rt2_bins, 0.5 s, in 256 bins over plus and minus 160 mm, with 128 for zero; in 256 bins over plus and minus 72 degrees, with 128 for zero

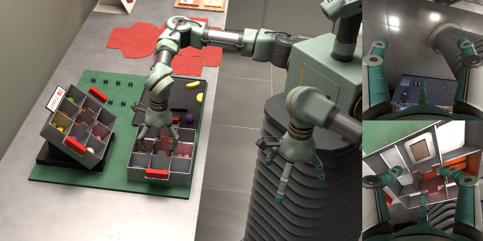R 498 -281 103, -1 0 -100, -100 -2 1, 86, tips 0 -54 147, 43 25 147, -42 25 147. L 419 234 310, 0 0 -100, 0 -100 0, 142, tips 0 82 147, 71 -41 147, -71 -41 147. Base. Camera 1261 944 1259, -46 -66 -59, -84 54 4

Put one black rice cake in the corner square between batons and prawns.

0 128 128 128 128 128 128 74 128 125 128 134 131 128 122 131 128 128 128 128 128 128 128 0 128 128 128 128 128 128 128 128 128 128 128 128
